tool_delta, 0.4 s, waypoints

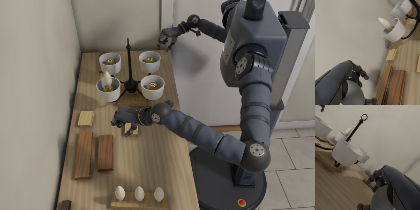R 32 932 1417, -48 85 -23, -77 -53 -36, 32, tips 15 14 124, 15 79 126, 6 44 74, -10 40 66, -21 39 60. L -134 856 767, -41 91 -3, 74 31 -60, 30, tips 15 -16 125, 15 -78 126, 6 -44 74, -10 -40 66, -22 -39 59. Base. Camera 1894, 0 69 72, 100 0 0

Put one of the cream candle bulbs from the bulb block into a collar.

R500500500t500500500i500500500m500500500r500500500l500500500 L377604519464526489501t500500500i500500500m500500500r500500500l500500500 B500500500
